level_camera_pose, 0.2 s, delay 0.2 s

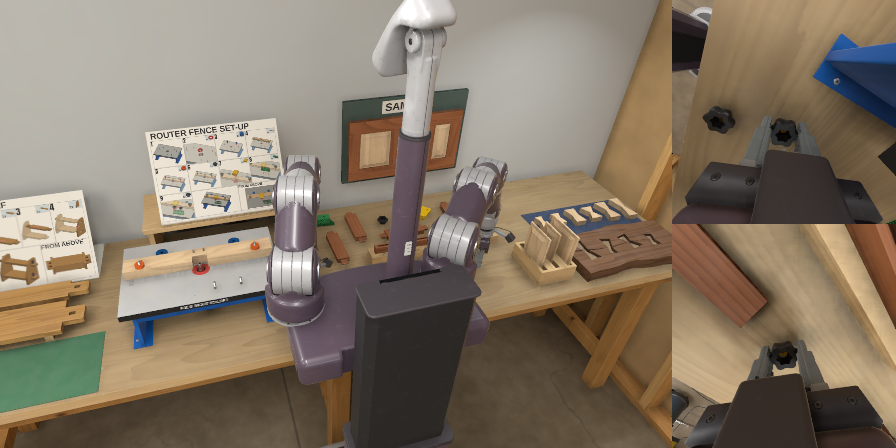R 502 1138 1313, 0 100 0, 27 -1 96, 35. L -79 1137 1083, 0 100 1, -57 -1 82, 35. Base. Camera 1173, 0 60 80, 100 -1 0
R626785578500600500527499596035 L480784521500600501443499582035 B500500500

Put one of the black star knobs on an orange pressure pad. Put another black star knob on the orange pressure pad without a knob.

R625771578500600500527499596026 L480771521500600501443499582026
